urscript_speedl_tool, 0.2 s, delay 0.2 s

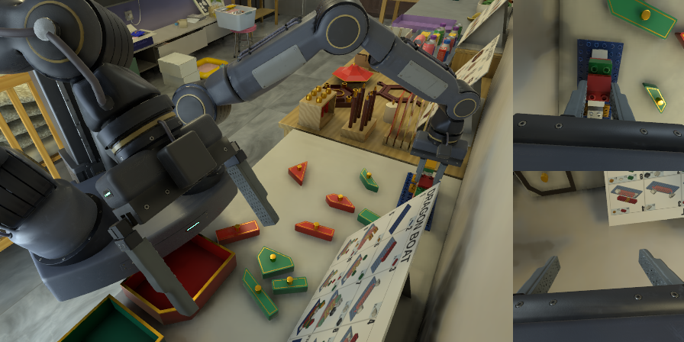R -35 256 196, 51 77 -38, 60 0 80, 110. L 418 564 649, 0 100 0, -87 0 50, 30. Base. Camera 692, -2 63 78, 100 3 0

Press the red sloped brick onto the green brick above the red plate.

speedl(in_tool([0.000, 0.002, 0.000, 0.00, 0.00, 0.00]), a=5) # right
rq_move(0) # right
speedl(in_tool([-0.001, 0.000, -0.004, 0.00, 0.00, 0.00]), a=5) # left
rq_move(152) # left
set_base([0.000, 0.000, 0.00])
